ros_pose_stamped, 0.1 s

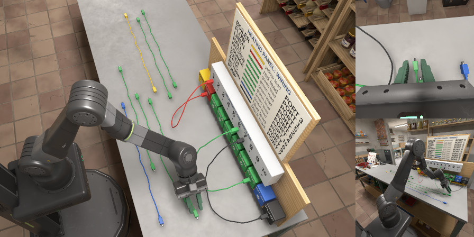R 541 -357 58, -1 -62 -79, -100 1 0, 26. Base. Camera 377 -622 1178, 18 49 -85, 94 -35 0
pose: {position: {x: 0.5415, y: -0.3571, z: 0.0578}, orientation: {x: 0.665, y: -0.671, z: 0.230, w: 0.231}}
gripper: {position: 0.0258}
base: {forward: 0.0000, left: 0.0000, turn_left: 0.000}

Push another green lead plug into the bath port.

pose: {position: {x: 0.5418, y: -0.3565, z: 0.0368}, orientation: {x: 0.672, y: -0.666, z: 0.231, w: 0.230}}
